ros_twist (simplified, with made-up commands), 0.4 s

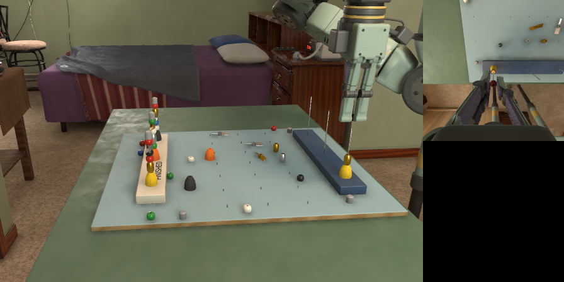R 480 156 158, 0 0 -100, 0 -100 0, 13. Base. Camera 774 783 355, -7 -93 -37, -100 8 0

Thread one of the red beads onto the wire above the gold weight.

twist: {linear: {x: -0.003, y: 0.001, z: -0.010}, angular: {x: 0.00, y: 0.00, z: 0.00}}
gripper: {position: 0.009}
cmd_vel: {linear: {x: 0.000, y: 0.000}, angular: {z: 0.000}}
